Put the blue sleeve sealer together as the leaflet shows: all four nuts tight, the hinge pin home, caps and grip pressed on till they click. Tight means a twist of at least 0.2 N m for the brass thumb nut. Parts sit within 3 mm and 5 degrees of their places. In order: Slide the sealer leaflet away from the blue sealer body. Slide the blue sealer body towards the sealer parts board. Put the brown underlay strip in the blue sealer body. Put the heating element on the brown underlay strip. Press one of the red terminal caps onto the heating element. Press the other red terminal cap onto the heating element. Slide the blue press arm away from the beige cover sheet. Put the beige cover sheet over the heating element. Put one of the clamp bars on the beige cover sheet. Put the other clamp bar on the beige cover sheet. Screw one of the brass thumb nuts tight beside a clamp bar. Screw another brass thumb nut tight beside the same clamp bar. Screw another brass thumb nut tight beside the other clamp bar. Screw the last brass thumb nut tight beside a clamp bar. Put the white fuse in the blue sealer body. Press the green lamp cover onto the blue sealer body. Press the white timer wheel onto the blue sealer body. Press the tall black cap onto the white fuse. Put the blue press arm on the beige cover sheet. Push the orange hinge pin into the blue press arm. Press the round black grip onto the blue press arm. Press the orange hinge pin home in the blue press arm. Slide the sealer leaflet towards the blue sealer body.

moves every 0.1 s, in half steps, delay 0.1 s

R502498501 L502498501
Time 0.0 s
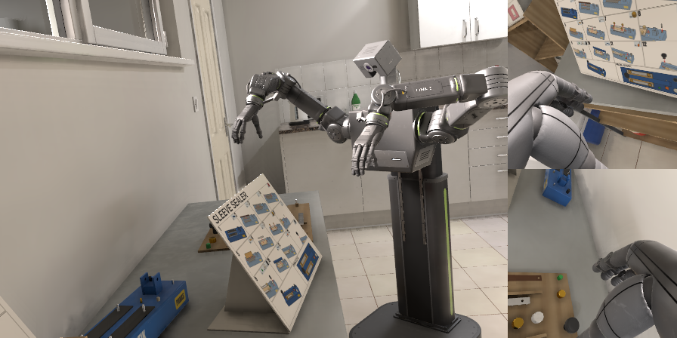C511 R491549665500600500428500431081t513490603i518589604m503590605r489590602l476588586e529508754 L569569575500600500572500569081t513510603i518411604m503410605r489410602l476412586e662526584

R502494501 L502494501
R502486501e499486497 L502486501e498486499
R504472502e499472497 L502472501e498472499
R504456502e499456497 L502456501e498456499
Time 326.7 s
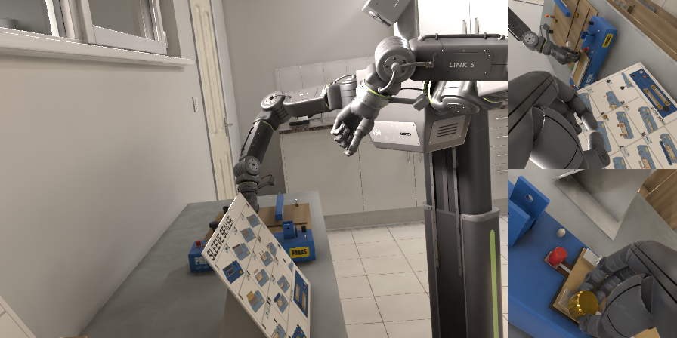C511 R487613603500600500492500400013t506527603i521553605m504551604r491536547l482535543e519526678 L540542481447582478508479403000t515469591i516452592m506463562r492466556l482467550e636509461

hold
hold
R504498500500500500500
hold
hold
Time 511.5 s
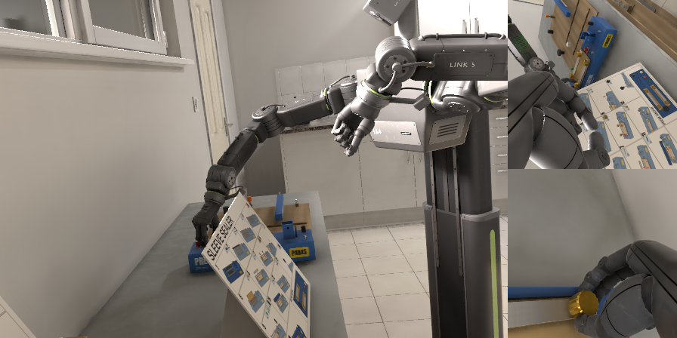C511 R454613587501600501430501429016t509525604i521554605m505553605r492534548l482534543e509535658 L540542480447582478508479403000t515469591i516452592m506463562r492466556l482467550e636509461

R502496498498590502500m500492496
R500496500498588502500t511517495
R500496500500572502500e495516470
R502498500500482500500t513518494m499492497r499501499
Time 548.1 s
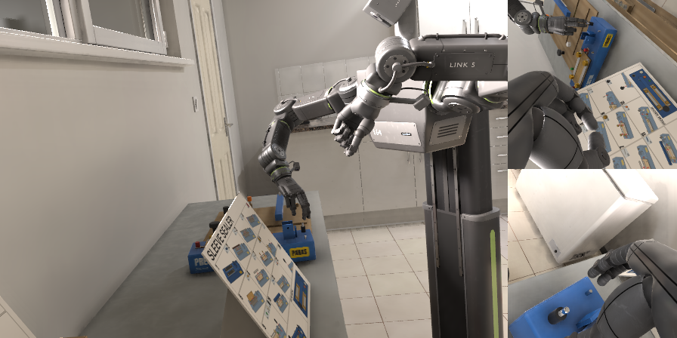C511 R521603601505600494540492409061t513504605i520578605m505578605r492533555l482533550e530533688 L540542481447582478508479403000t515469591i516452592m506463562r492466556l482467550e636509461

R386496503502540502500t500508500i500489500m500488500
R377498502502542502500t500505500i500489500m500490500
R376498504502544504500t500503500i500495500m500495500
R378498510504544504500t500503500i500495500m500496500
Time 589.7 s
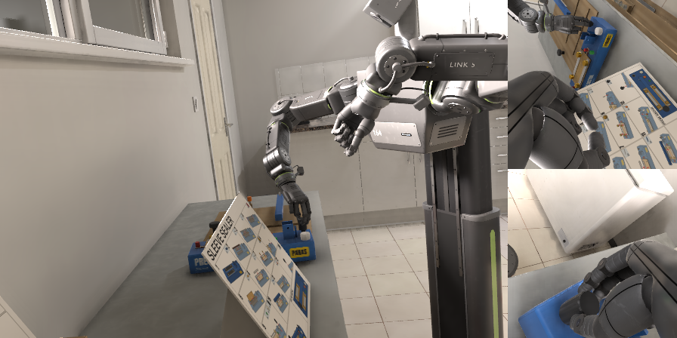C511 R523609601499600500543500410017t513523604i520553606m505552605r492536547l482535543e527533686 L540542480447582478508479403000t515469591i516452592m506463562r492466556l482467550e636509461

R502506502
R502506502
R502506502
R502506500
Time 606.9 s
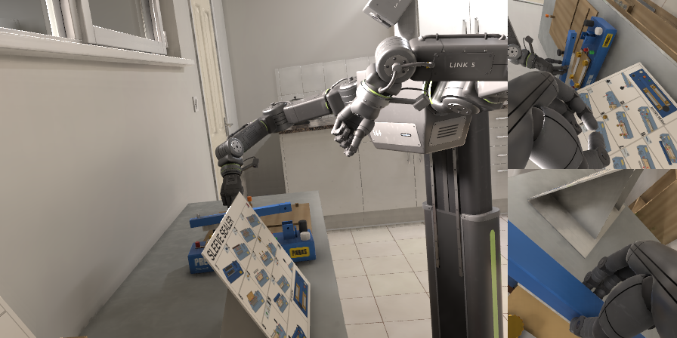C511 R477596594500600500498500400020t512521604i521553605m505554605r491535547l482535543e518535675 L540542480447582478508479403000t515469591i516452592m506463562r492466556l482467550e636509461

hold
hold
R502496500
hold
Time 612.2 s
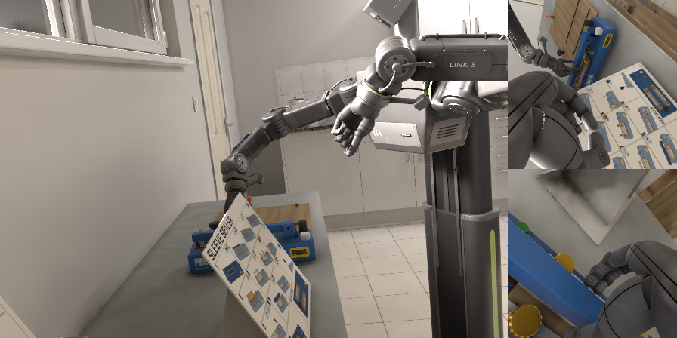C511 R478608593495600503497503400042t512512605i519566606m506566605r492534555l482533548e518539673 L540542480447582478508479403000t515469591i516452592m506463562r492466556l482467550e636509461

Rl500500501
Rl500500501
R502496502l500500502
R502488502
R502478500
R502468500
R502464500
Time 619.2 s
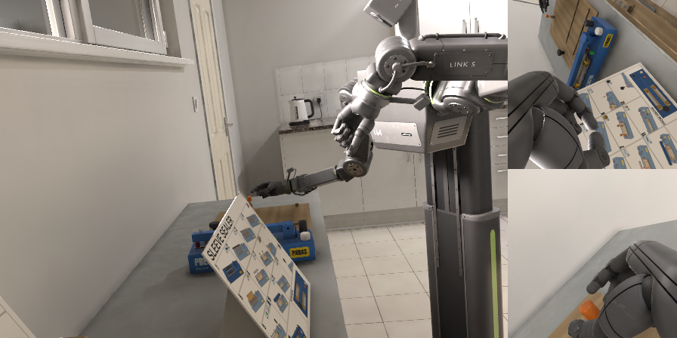C511 R489613729413516453452497588019t512518605i513561606m505536562r492534555l482533550e585583678 L540542481447582478508479403000t515469591i516452592m506463562r492466556l482467550e635509461

hold
hold
hold
hold
hold
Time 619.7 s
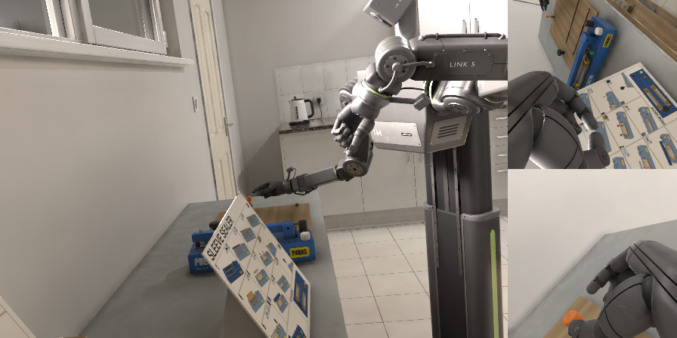C511 R490614732411517458457500590019t512518605i513561606m505536562r492534555l482533550e585583678 L540542481447582478508479403000t515469591i516452592m506463562r492466556l482467550e635509461

hold
R500502498
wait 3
R494504497
R485508494500502498500
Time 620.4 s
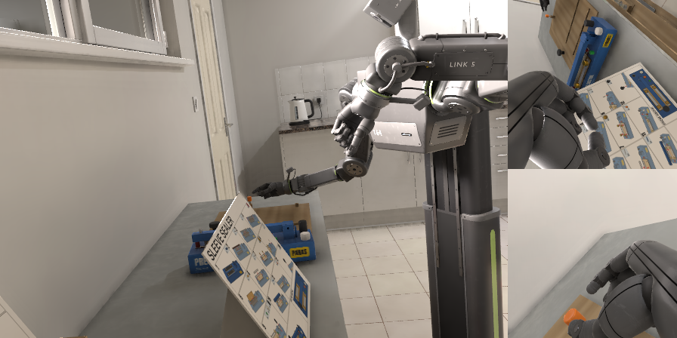C511 R489614732411517458457500590019t512518605i513561606m505536562r492534555l482533550e585583678 L540542481447582478508479403000t515469591i516452592m506463562r492466556l482467550e635509461

R475514489
R468518486t500504500i500496500
R470516485t500506500i500494500
R477512489t500506500i500494500
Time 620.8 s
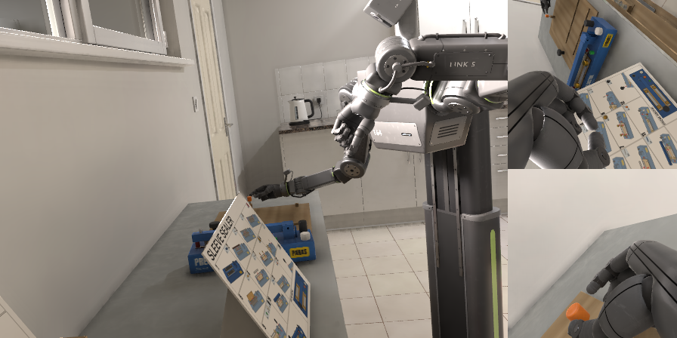C511 R485616730411518459458500591018t512518605i513561606m505536562r492534555l482533550e581584677 L540542481447582478508479403000t515469591i516452592m506463562r492466556l482467550e635509461

Rt500505500i500494500
Rt500505500i500494500
R502500500t500505500i500494500
Rt500505500i500493500
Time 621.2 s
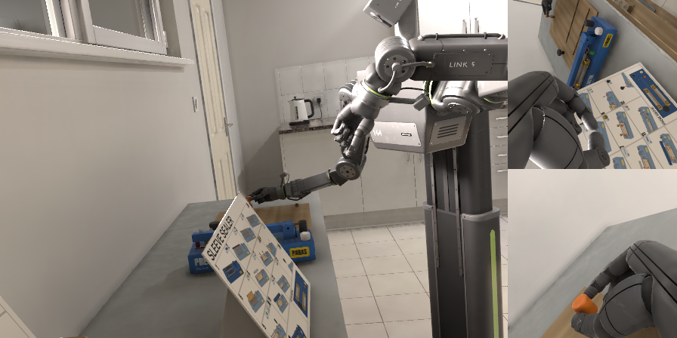C511 R482618728411518459458500591008t512525605i513554606m505536562r492534555l482533550e578584676 L540542481447582478508479403000t515469591i516452592m506463562r492466556l482467550e635509461

Rt501509497i502490497m500500499r500500499
Rt502517493i503482492m500500497r500500498l500500498
Rt503525489i505476488l501500498
Ri504478489m500500497r500500497
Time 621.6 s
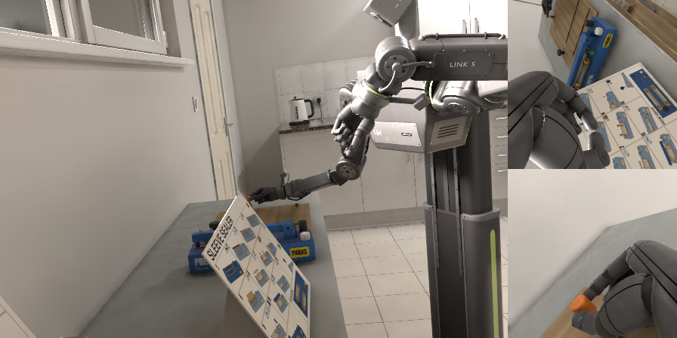C511 R482618728411518459458500591005t513526605i513551606m505537561r492534555l482533550e578585676 L540542481447582478508479403000t515469591i516452592m506463562r492466556l482467550e635509461

Rt503525490i504478490m500500497l501500498
R502496500r500500498
R502484500m500500497r500500498l500500498
R502468500
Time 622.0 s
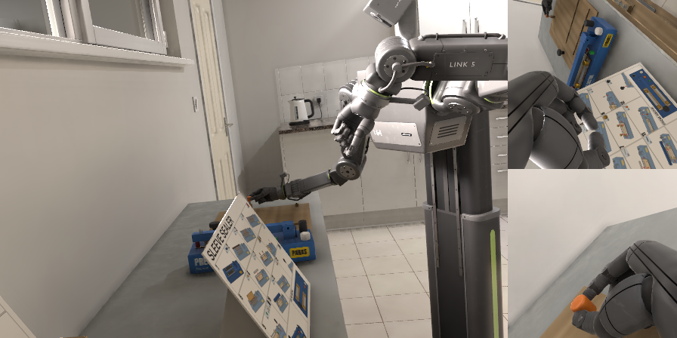C511 R482618728411518459458500591004t513527604i514550605m505537558r492533552l483533547e578585676 L540542481447582478508479403000t515469591i516452592m506463562r492466556l482467550e635509461

R502450502m500500497r500500498l500500498
R502440502e541478525
R500426496500498502500m500500498r500500498l500501498e544470535
R494420483500492502500
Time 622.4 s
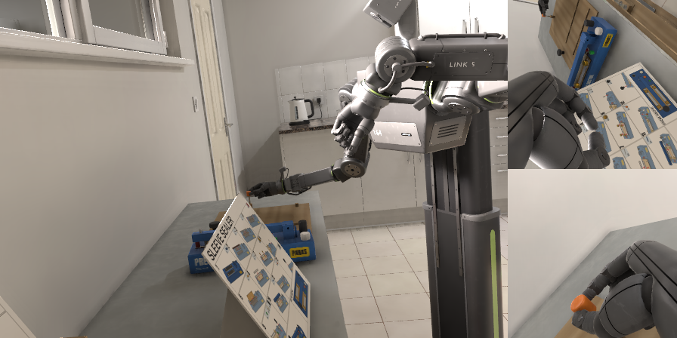C511 R482611728411518459458500591004t513527604i514550605m505537555r492533550l482533545e584583678 L540542481447582478508479403000t515469591i516452592m506463562r492466556l482467550e635509461

R480426452500478502500m500501498r500501498
R467442419498466500500
R456454396498456500500
R453464389498452500500
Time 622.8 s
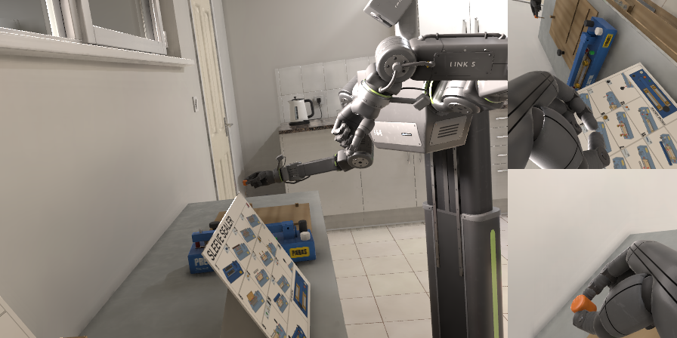C511 R479599721415518450449500586005t512527604i514550605m505538553r492534548l482534544e590576685 L541542481447582478508479403000t515469591i516452592m506463562r492466556l482467550e635509461

R451466387498452502500t505525490r500501499l500501499
R451468387498450502500
R450466385498450502500e450478524
R450466385498450500500
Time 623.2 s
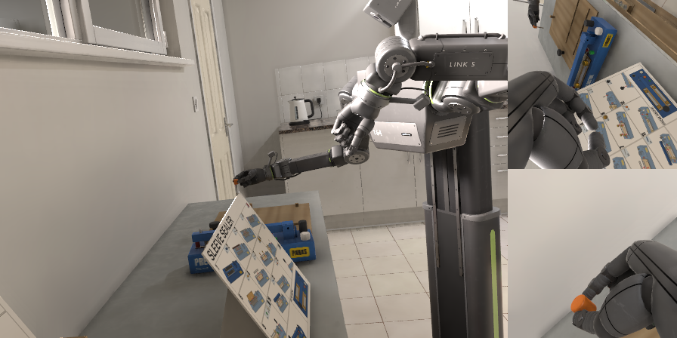C511 R471593701432516428428501569005t513527604i514550605m505538552r492535547l482535543e585573688 L540542481447582478508479403000t515469591i516452592m506463562r492466556l482467550e635509461

R450466385498452500500r499501500
R450466385498452500500
R450466385500450500500
R450464385500450500500
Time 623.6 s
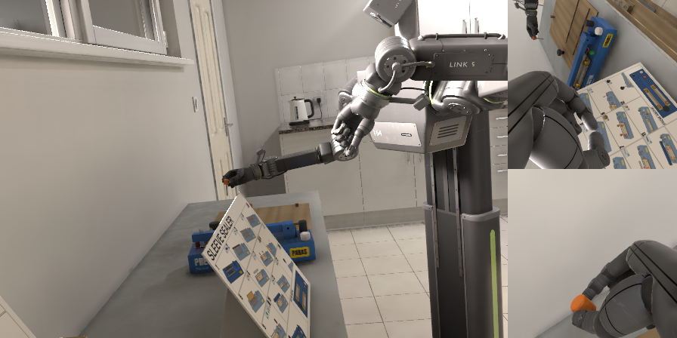C511 R463587680455515412411502545005t513527605i514550605m505538552r491536547l482535543e575570691 L540542481447582478508479403000t515469591i516452592m506463562r492466556l482467550e635509461

R448464385500450500500
R448464385498452502500
R448464385498452502500e390476472
R452466383500452500500e389476462
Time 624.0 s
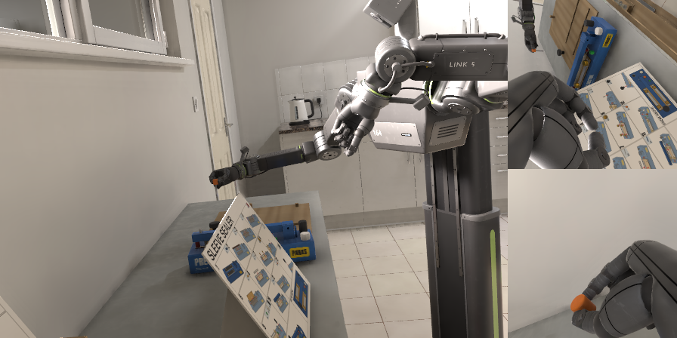C511 R455582660483514402402502517005t513527605i514550605m505538552r491536547l482535543e559567690 L540542481447582478508479403000t515469591i516452592m506463562r492466556l482467550e635509461

R460466378506454497500e396472458
R471472372511456493500e408474456
R491476372521462488500
R510486374528470483500
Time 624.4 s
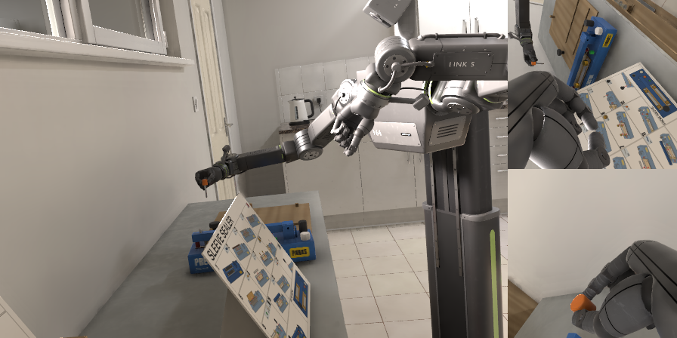C511 R449577638511516402401503489005t513527605i514550605m505538552r491536547l482535543e541563683 L540542481447582478508479403000t515469591i516452592m506463562r492466556l482467550e636509461

R527492384534478480500
R538498391538482478500
R544502396540484477500
R545504398542486477500
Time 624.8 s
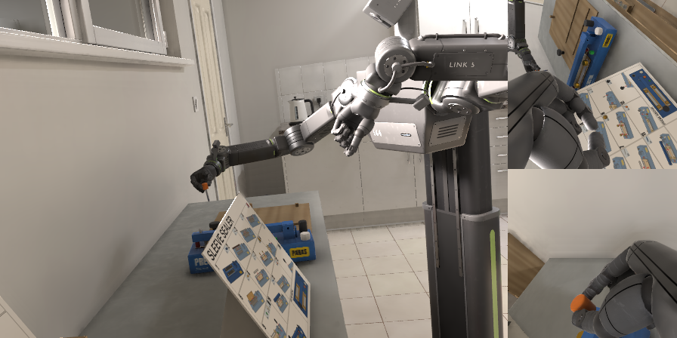C511 R452576617529530409405518476005t513527605i514550605m505538552r491536547l482535543e534557682 L540542481447582478508479403000t515469591i516452592m506463562r492466556l482467550e636509461

R545504400542488477500
R545504398542488477500
R545504398540486477500
R544504396540486477500
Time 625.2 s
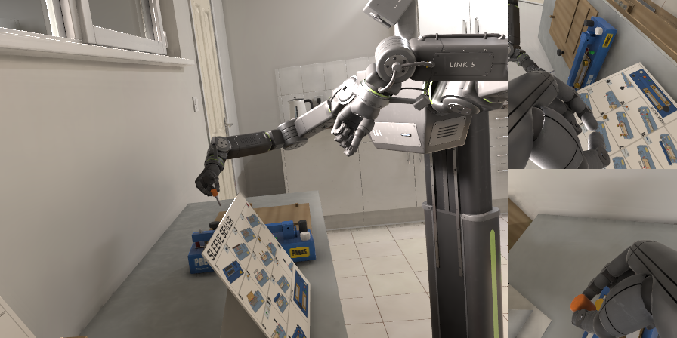C511 R460578600542546421411538475005t513527605i514550605m505538552r491536547l482535543e528552679 L540542481447582478508479403000t515469591i516452592m506463562r492466556l482467550e636509461

R545504398540486477500
R545506398540486479500e440484414
R547508398540486479500e437466411
R549510402542486481500e439450410
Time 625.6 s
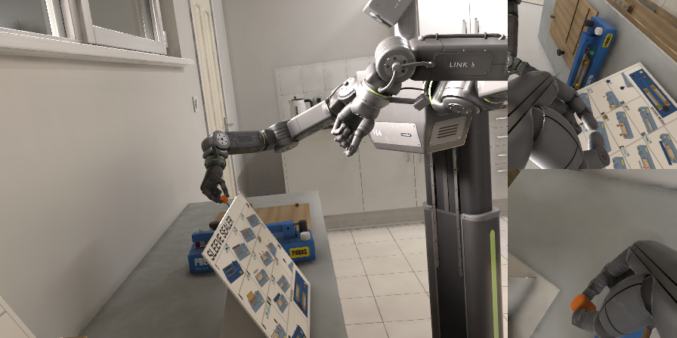C511 R468580582555555437420556479005t513527605i514550605m505538552r491536547l482535543e519551667 L540542481447582478508479403000t515469591i516452592m506463562r492466556l482467550e636509461

R555516415543486487500e446448414
R560524431543486493500e457448422
R569534454545486503500e469454439
R573540473544486511500e477454454
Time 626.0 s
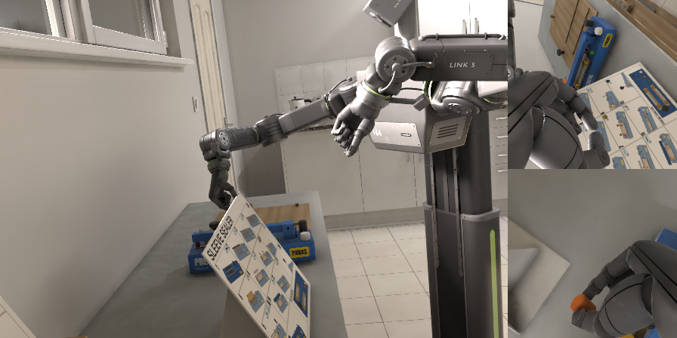C511 R478583567565563458427567488005t513527605i514550605m505538552r491536547l482535543e509543653 L540542480447582478508479403000t515469591i516452592m506463562r492466556l482467550e636509461

R576548497541486519500e485458476
R576550511537484526500t505525489e488458483
R577554521535484528500e488454479
R577554523535484528500e488458469
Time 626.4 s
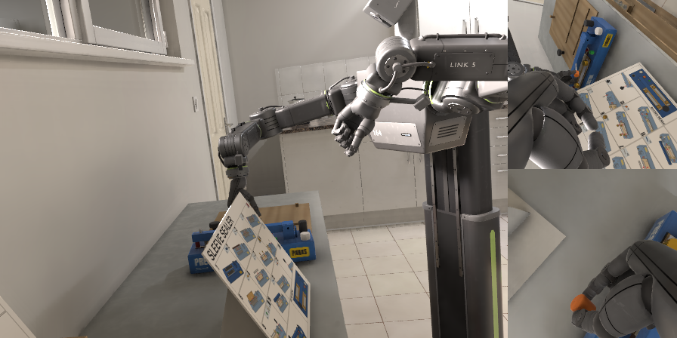C511 R490592565561577480421561498005t514527605i514550605m505538552r491536547l482535543e506535647 L540542480447582478508479403000t515469591i516452592m506463562r492466556l482467550e636509461

R575554524533484528500e487456459
R573552522533484526500e489462443
R563546519529486523500t501524490e491468437
R550534516522490518500e493468442
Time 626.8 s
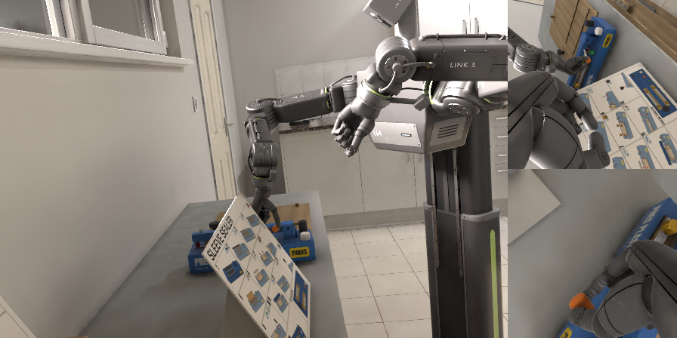C511 R503602570547588503412547501004t516527604i514551606m505538552r491536547l482535543e504528641 L540542480447582478508479403000t515469591i516452592m506463562r492466556l482467550e636510461

R538526514516494512500e496476450
R525516509511496509500e498482464
R515510506
R507504505504498502500
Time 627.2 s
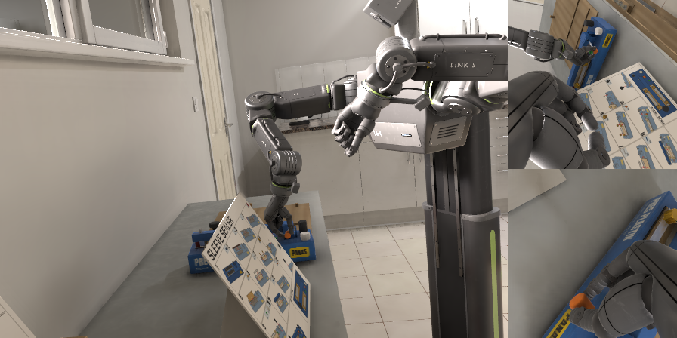C511 R510608572538591515408538502004t516527604i514551606m505538552r491536547l482535543e503523632 L540542480447582478508479403000t515469591i516452592m506463562r492466556l482467550e636509461

hold
hold
hold
Rt500524490
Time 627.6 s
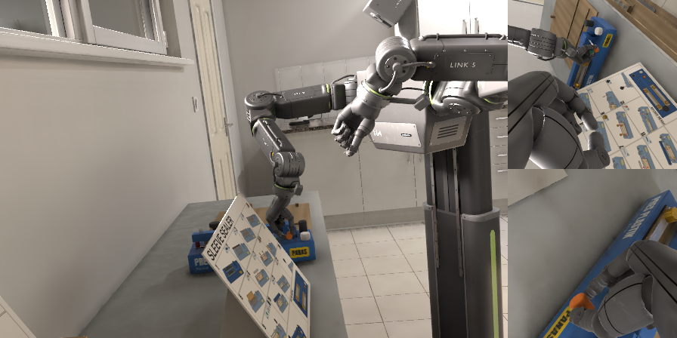C511 R511608573537591517407538502004t516527604i514551606m505538552r491536547l482535543e503523631 L540542480447582478508479403000t515469591i516452592m506463562r492466556l482467550e636509461

hold
hold
R502500504
hold
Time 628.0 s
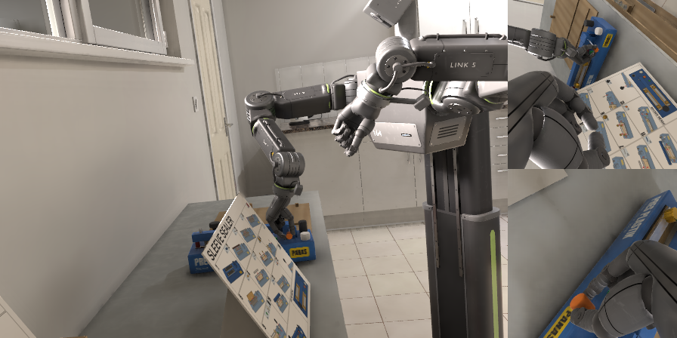C511 R511608573538591517407538502004t515527604i514551606m505538552r491536547l482535543e503523631 L540542480447582478508479403000t515469591i516452592m506463562r492466556l482467550e636509461

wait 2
R501498506500494500500e500492498
R501498508498490500500e498486500
R501496512498486500500e500480504
R502496514498488500500t499524490i503477489e500478504
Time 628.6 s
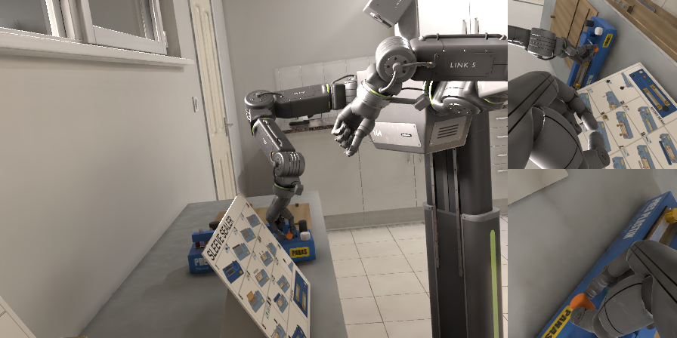C511 R511608573537591518407538499004t515527604i514551606m505538552r491536547l482535543e503522631 L540542480447582478508479403000t515469591i516452592m506463562r492466556l482467550e636509461

hold
R501498506500496500500
hold
Rt504523490
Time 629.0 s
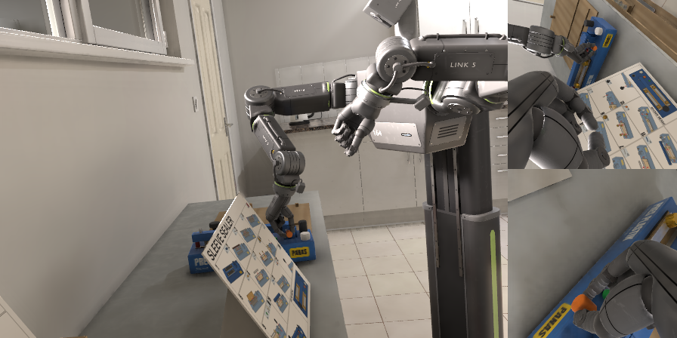C511 R511608575536591519408538494004t512528604i514551606m505538552r491536547l482535543e503519632 L541542480447582478508479403000t515469591i516452592m506463562r492466556l482467550e636509461

hold
hold
R500500500500504500500
R502500498500506500500t506524490
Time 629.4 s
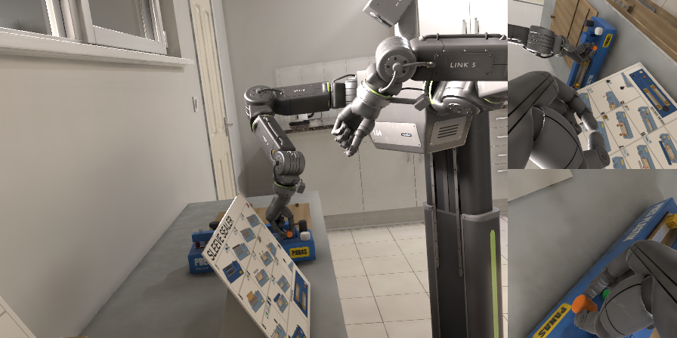C511 R511608575536591519408538494004t511527604i514551606m505538552r491536547l482535543e503519632 L540542480447582478508479403000t515469591i516452592m506463562r492466556l482467550e636509461

R502500498502510502500
R502498500502514502500
R500498500502516500500e500494486
R500500500502516500500
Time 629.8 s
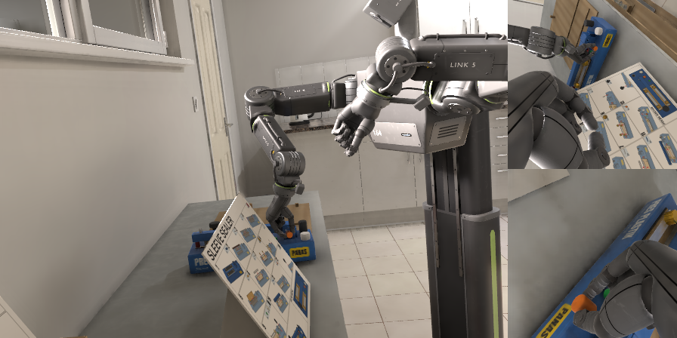C511 R511608574536591518407537499004t512527604i514551606m505538552r491536547l482535543e503520631 L540542480447582478508479403000t515469591i516452592m506463562r492466556l482467550e636509461

R500500500502516500500e501486478
R502500502502516500500
R500498504502514500500
R501498506502510500500
